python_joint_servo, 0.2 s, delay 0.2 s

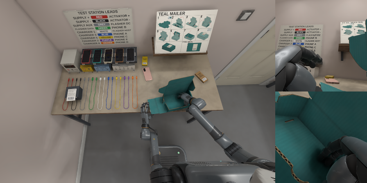R joints 13 12 -33 87 9 -55 14, 572 -62 839, 1 0 -100, 91 42 1, 67, tips 17 5 123, 27 88 125, 6 88 124, -16 88 121. L joints -19 -1 -5 80 -11 36 47, 505 225 868, 82 -45 -36, -55 -45 -70, 96, tips 17 13 122, 29 -106 123, 6 -107 125, -18 -107 121. Torso joints 772. Base. Camera 191 300 1940, 41 2 -91, -2 -100 -3
right.servo_j([0.232, 0.212, -0.581, 1.525, 0.154, -0.954, 0.237])
right.gripper.move(0.067)
right.move_thumb(0.017, 0.005, 0.123)
right.move_index(0.027, 0.088, 0.125)
right.move_middle(0.006, 0.088, 0.124)
right.move_ring(-0.016, 0.088, 0.121)
left.servo_j([-0.333, -0.015, -0.083, 1.397, -0.191, 0.634, 0.817])
left.gripper.move(0.096)
left.move_thumb(0.017, 0.013, 0.122)
left.move_index(0.029, -0.106, 0.123)
left.move_middle(0.006, -0.107, 0.125)
left.move_ring(-0.018, -0.107, 0.121)
torso.move(0.772)
base.move(0.000, 0.000, 0.000)

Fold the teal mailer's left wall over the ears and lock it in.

right.servo_j([0.221, 0.212, -0.583, 1.514, 0.147, -0.926, 0.239])
right.gripper.move(0.065)
right.move_thumb(0.018, 0.007, 0.124)
right.move_index(0.027, 0.089, 0.125)
left.servo_j([-0.419, -0.031, -0.172, 1.705, -0.183, 0.397, 0.779])
left.move_index(0.029, -0.107, 0.123)
